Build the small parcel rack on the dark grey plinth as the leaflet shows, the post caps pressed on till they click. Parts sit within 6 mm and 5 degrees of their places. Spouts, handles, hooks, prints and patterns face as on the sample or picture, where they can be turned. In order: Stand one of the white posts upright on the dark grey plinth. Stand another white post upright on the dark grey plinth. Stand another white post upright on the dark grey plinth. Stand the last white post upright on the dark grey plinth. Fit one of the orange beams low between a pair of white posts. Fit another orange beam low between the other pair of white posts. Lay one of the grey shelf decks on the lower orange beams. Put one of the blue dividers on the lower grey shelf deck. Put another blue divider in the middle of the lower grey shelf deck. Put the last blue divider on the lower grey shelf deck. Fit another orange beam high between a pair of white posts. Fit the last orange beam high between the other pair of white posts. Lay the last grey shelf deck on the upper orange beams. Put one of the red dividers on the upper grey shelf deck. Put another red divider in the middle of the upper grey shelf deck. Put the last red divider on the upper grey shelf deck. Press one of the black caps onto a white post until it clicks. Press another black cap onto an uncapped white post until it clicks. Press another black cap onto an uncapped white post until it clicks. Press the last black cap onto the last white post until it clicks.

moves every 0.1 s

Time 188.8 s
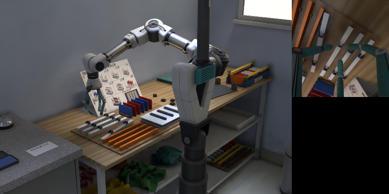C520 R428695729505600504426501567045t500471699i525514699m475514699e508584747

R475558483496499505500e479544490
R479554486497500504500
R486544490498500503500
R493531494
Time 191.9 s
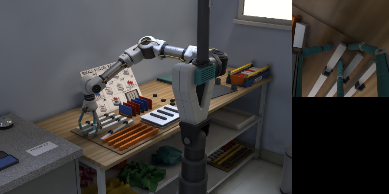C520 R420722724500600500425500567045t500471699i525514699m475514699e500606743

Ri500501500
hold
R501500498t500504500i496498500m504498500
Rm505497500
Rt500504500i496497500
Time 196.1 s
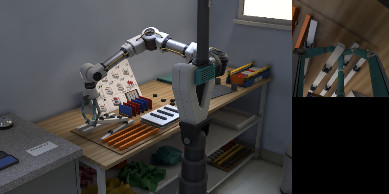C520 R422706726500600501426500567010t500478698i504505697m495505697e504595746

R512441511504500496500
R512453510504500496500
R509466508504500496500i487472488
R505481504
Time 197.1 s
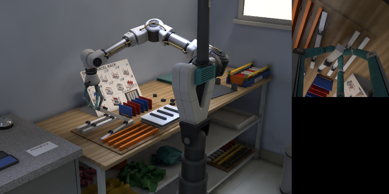C520 R427687731505600506426500567010t500478698i503505696m494504697e508584747

R502493500501500499500
R505486503502500498500e501492497
R509472509504500496500e504485496
R515462514507500494500e505479494
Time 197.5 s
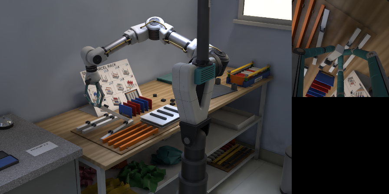C520 R429682733508599508426500567010t500478698i503505696m494504697e509581747

R519452520510500491500e507475491
R523449523512500489500e505474488
R524447524514500487500e503475484
R524446524515500486500e500478482
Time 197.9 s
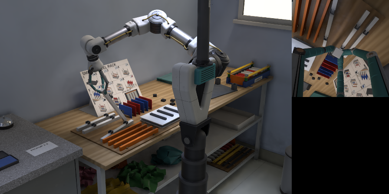C520 R437665743519596521425500566010t500478698i502504696m494504697e511572744

R521443521515501486500e497480478
R518440517514501487500e496481476
R516438514512500489500t500538484i491473490m514473487e499480479
R517439514509500492500e506479486
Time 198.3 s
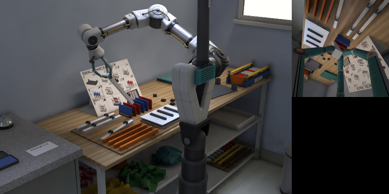C520 R444645750531588535426500567010t500478698i502504696m494504697e511565737

R526449522502500498500e528477511
R537463531494500505500e550476534
R545478539488500511500e568481553
R548489541485500514500e577490558
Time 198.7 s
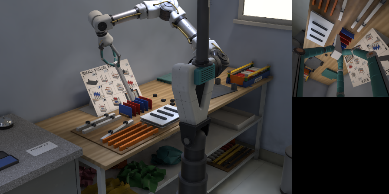C520 R455634760526592529426500567010t500478698i503504696m494504697e525556745

R547495540483500515500e579500556
R546497539483500515500e579508551
R543497536484500514500e575515544
R538497532485500513500e568519537
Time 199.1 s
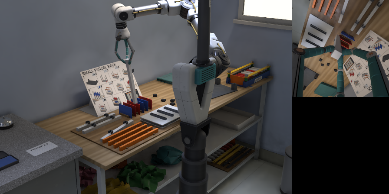C520 R470634773508599510425500567010t500478698i503504696m494504697e553557763

R529498524488500510500e552519527
R520498516492500507500e536514517
R511498507
hold
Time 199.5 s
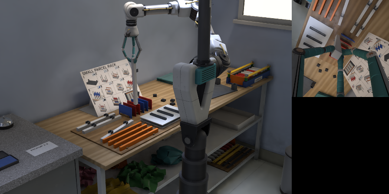C520 R476634778500600500425500567010t500478698i503504696m494504697e567561770

hold
hold
hold
hold
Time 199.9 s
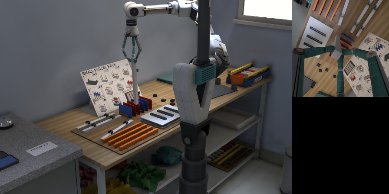C520 R476634778500600500425500567010t500478698i503504696m494504697e567561770

hold
hold
B499496500
Rt500539484i491474491 B498490500
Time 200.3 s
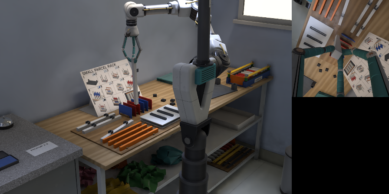C520 R476634778500600501426500567010t500478698i503504696m494504697e568561771

B496482500
B495475500
B493468500
B492461500
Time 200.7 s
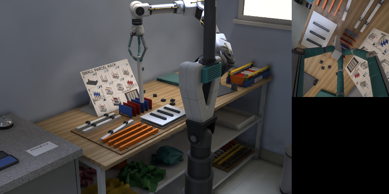C520 R486634786501600501426500567010t500478698i503504697m494504697e577562777

B491455500
B490451501
B488446501
B487441500
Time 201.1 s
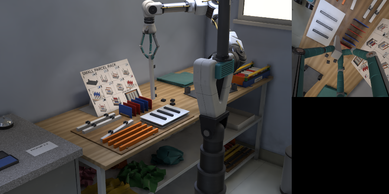C520 R503634800500600501425500567010t500478698i503504697m494504697e593562790

B486437500
B486435500
B486432500
Rt500540483i492474491m514474488 B486430500
